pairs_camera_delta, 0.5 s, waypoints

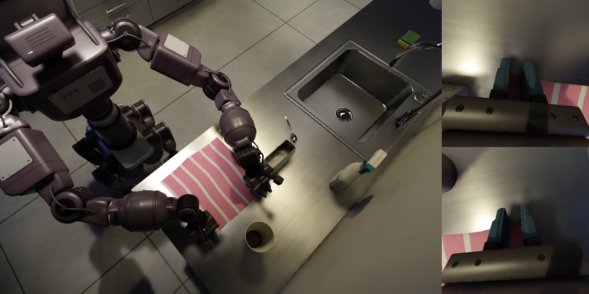R -31 326 843, 42 76 49, -76 59 -27, 19. L 166 167 916, 41 76 50, -75 59 -28, 19. Camera 925, 0 -41 -91

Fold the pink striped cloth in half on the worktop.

R: position x=+7 y=-2 z=+4 rotation rx=+0.4 ry=-0.4 rz=-0.1 grip=-13 | L: position x=-5 y=+7 z=+1 rotation rx=+0.4 ry=-0.6 rz=-0.3 grip=-14
